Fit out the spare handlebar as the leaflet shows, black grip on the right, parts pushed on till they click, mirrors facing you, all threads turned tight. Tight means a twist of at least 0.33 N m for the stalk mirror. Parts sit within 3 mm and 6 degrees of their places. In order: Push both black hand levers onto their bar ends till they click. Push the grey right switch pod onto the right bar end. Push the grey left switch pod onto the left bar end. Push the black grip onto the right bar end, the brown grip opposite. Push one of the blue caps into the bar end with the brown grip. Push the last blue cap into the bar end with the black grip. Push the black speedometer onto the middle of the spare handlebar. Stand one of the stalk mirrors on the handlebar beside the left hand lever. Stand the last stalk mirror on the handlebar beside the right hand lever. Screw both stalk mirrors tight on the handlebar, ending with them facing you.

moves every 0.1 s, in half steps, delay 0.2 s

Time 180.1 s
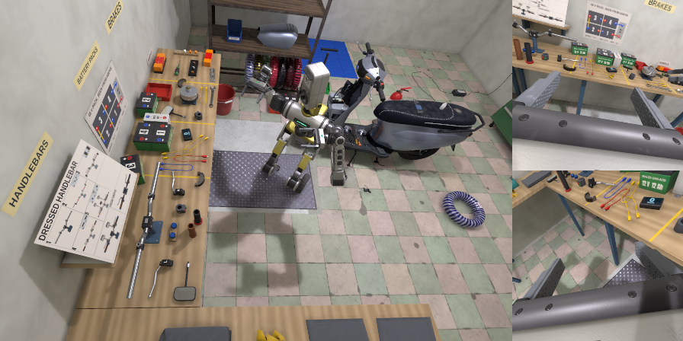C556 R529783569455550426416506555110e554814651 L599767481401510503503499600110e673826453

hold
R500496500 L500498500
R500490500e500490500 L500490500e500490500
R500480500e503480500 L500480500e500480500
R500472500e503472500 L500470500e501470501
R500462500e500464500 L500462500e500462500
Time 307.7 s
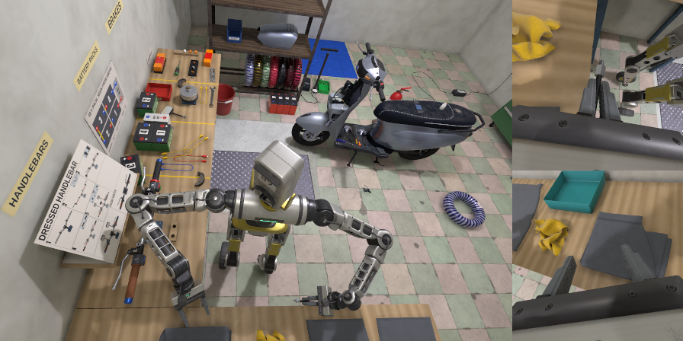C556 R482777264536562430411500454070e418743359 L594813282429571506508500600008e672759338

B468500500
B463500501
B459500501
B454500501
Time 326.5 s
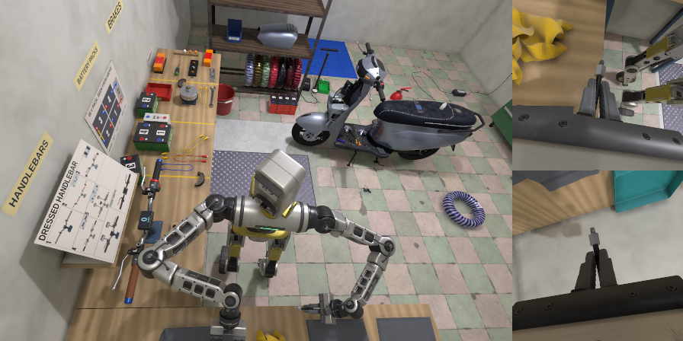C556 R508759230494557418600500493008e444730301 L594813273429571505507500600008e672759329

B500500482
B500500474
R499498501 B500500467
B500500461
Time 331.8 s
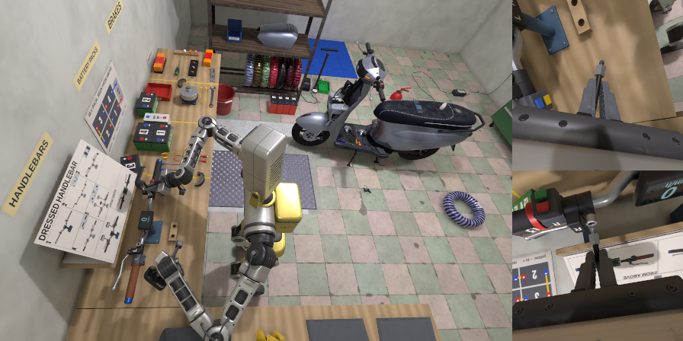C556 R409776395418557499501500400008e474739464 L443798320483594531576532444008e498763251

L469474512478522523500
L468472513479522522500
L466472515479522522500
L465472513476520522500
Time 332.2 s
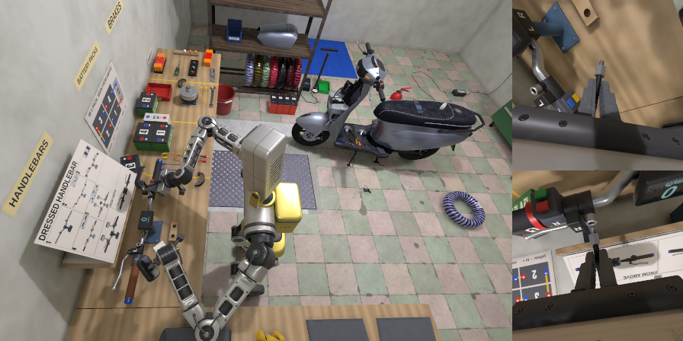C556 R409776395418557499501500400008e474739464 L436792323471594518560533427008e490761256

L465470513478520523500
L465470513478522523500
L464470515476522522500
L464468515478522520500
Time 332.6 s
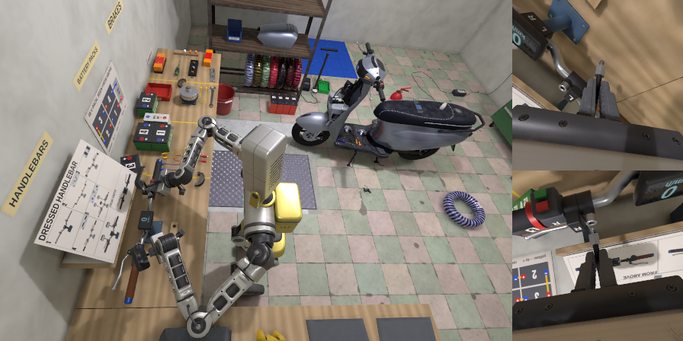C556 R409776395418557499501500400008e474739464 L428786326457590509541528413008e483758261

L464470515479522522500
L464470515478522523500
L464468515478522523500
L462468516479522522500
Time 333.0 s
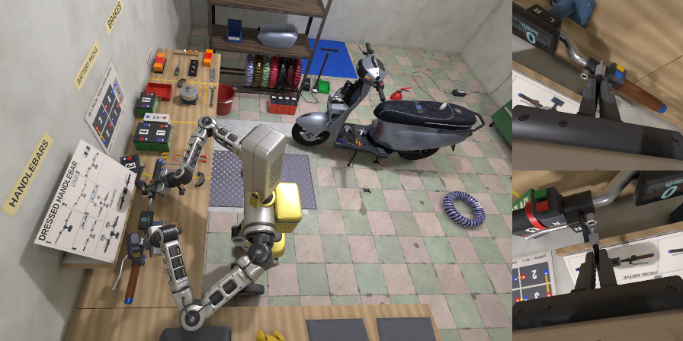C556 R409776395418557499501500400008e474739464 L420779329444583502522517404008e478754266

L465472516481520520500
L475494512485516516500
L485516507489510512500
L492516503
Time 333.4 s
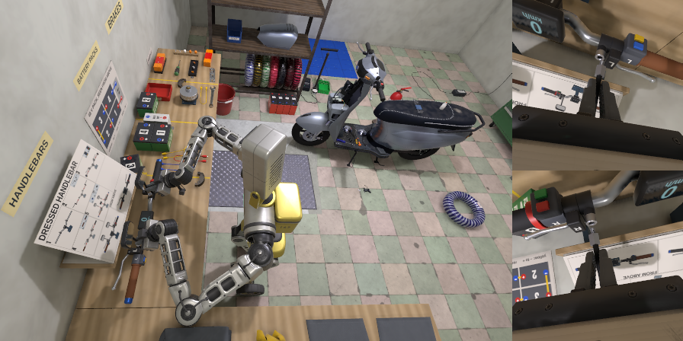C556 R409776395418557499501500400008e474739464 L412773333432573499505504400008e476751268

L499506501499502501500
hold
hold
R500504500 L501504499
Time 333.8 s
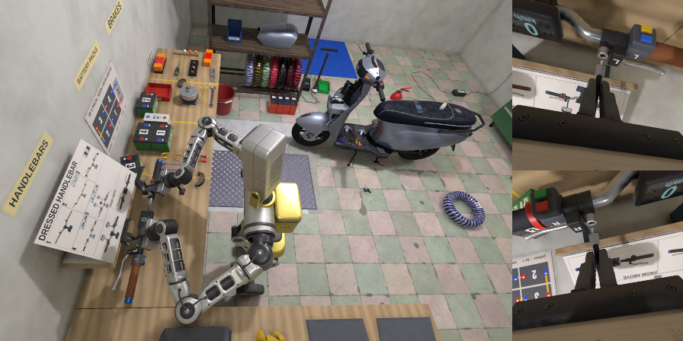C556 R409776395418557499501500400008e474739464 L410776333429571499501500400008e476752268

R500510500 L500508500
R500518500 L500516500501500501500
R500522500 L500522500
R500514500 L501516499
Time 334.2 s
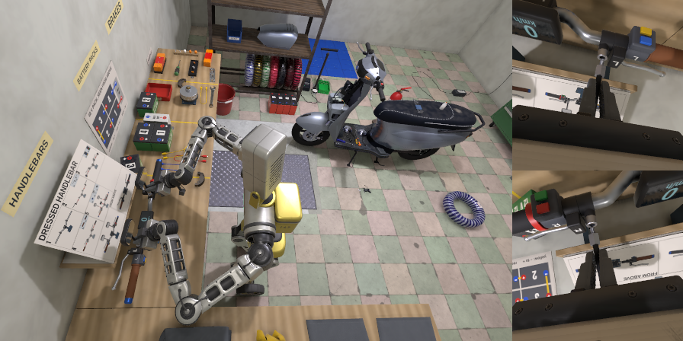C556 R409778395418557499501500400008e474740464 L410777333429571499501500400008e476753268

hold
L501502501500500497500
hold
hold
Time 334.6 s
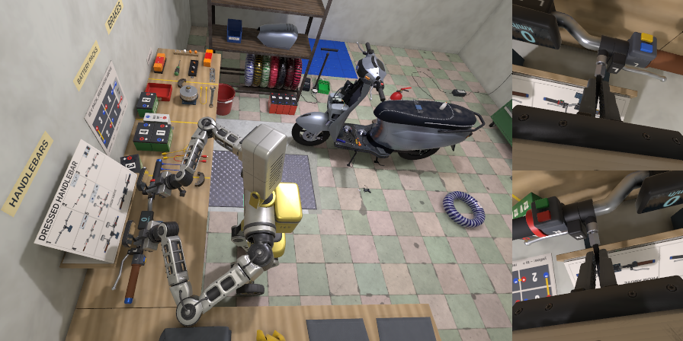C556 R409780395418557499501500400008e474741464 L410780333429570500501501400008e477754268

R500500500500500500500
hold
hold
hold
R500500500500500500518 L501502501500500497518
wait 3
